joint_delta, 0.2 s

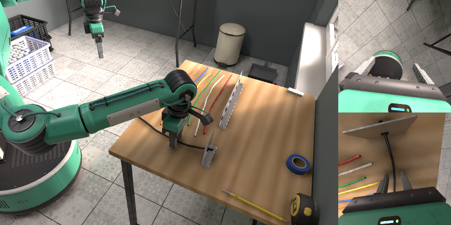R joints 73 60 -59 65 75 -99 -133, 653 -596 755, 1 0 -100, -71 -71 -1, 34. L joints 94 10 -84 99 95 -96 89, 496 -67 820, 0 0 -100, 0 -100 0, 110. Torso joints 403. Camera 436 -1062 1341, 28 68 -68, 94 -33 5

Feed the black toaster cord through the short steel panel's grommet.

R501497500495499501498500
